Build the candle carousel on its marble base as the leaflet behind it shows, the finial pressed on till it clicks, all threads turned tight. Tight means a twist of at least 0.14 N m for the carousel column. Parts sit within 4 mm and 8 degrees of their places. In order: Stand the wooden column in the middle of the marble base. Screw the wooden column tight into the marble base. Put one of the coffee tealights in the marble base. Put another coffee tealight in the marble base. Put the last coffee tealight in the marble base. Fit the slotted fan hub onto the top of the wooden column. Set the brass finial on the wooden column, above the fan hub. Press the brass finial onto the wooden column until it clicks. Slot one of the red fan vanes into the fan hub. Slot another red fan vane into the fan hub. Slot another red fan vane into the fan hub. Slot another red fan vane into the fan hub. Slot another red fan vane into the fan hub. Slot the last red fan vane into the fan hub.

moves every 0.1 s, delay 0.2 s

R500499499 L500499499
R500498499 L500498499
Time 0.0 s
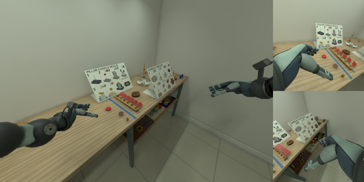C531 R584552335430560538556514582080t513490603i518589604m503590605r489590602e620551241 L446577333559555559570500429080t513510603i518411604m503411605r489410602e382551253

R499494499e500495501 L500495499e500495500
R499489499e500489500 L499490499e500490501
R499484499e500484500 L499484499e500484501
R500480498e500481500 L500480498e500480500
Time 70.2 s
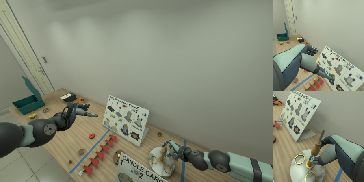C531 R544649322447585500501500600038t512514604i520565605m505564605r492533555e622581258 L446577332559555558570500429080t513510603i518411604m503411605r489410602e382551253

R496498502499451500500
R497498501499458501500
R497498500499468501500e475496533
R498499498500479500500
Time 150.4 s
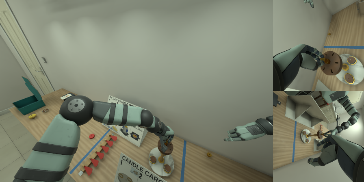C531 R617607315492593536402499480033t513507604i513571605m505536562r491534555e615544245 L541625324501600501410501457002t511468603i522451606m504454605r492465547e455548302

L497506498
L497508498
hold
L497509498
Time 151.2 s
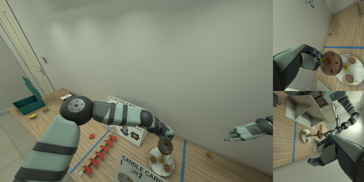C531 R617607315492593536402499480033t513507604i513571605m505536562r491534555e615544245 L542625325501600501410502457003t512468603i521451606m504454604r492464547e455549302

hold
L497509496
L497511496t502481492i495517493m499507496
L498512496t501480491i496515495
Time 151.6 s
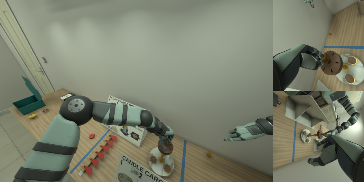C531 R617607315492593536402499480033t513507604i513571605m505536562r491534555e615544245 L541625325501600501410502457003t514468603i522450606m506454604r492464547e455548302

L498513496
L497514497
hold
hold
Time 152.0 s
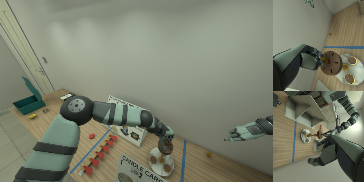C531 R617607315492593536402499480033t513507604i513571605m505536562r491534555e615544245 L542626325502600501410502457001t513466603i523449607m505455603r492464547e456549303

hold
L498507498t501486495i495512496m500504498
L498502498t500495499i498504499m500501500
L498500498t500501500i501500500m500500499
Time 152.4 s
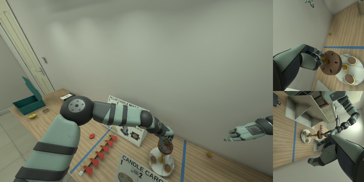C531 R617607315492593536402499480033t513507604i513571605m505536562r491534555e615544245 L542625325501600501410502457001t513466602i523448607m505457603r492464547e456549303

L498499498i501500500m500499500
Lt500501500
Lt500501500i499499500m500498501
Lt500503500i499497499m500496500
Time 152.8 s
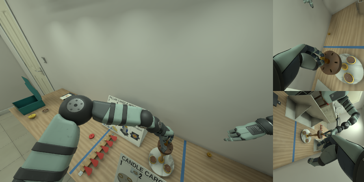C531 R617607315492593536402499480033t513507604i513571605m505536562r491534555e615544244 L541625324500600500410500457003t513467603i524447607m504456602r492464547e455548301

Lt500509500i499493498m500489501r500501502
Lt500510501i498494498m501486502r500501504
Li497496499m501485503r500501504
Li497501500m501494502r500501505
